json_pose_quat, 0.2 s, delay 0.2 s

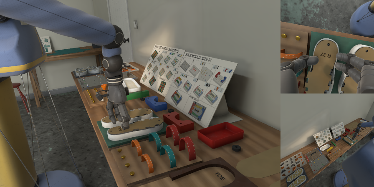R 611 -492 43, -1 0 -100, -38 93 0, 46, tips 0 -35 159, 15 34 160, -15 34 160. Base. Camera 672 -1404 474, 3 95 -32, 99 -7 -9
{"arm": {"position": [0.611, -0.492, 0.043], "rotation": [0.003, 0.193, -0.981, -0.001], "gripper": 0.046, "thumb": [0.000, -0.035, 0.159], "index": [0.015, 0.034, 0.160], "middle": [-0.015, 0.034, 0.160]}, "base": [0.000, 0.000, 0.000]}

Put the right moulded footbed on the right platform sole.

{"arm": {"position": [0.664, -0.493, 0.044], "rotation": [0.003, 0.171, -0.985, 0.003], "thumb": [0.000, -0.035, 0.158], "index": [0.015, 0.033, 0.160], "middle": [-0.015, 0.033, 0.160]}}
